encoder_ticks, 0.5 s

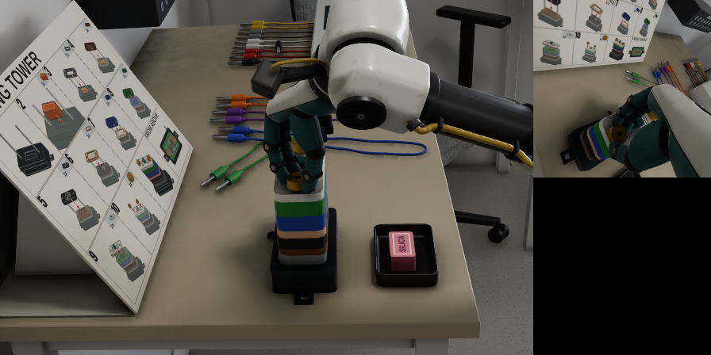R joints 36 -10 78 -40 -93 53, 574 -243 1001, 0 1 -100, 53 -85 -1, 18, tips 15 31 124, 24 65 125, 6 64 125, -10 41 58, -21 40 52. Torso joints 424. Base. Camera 599 524 1441, 1 -87 -50, -100 3 -8
2462,1938,2935,1596,988,2651,18,15,31,124,24,65,125,6,64,125,-10,41,58,-21,40,52,424,0,0,2048

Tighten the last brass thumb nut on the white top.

2582,1932,2698,1527,842,3040,24,14,28,124,24,68,125,6,68,125,-10,41,58,-21,40,52,424,0,0,2048
